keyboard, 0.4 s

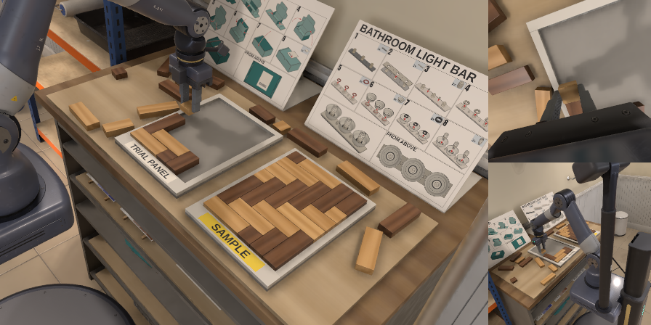R -81 672 1006, 0 100 0, 69 0 -73, 34. Base. Camera 741, 5 65 76, 100 -8 0

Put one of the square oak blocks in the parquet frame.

> a2 f4 s1 x34
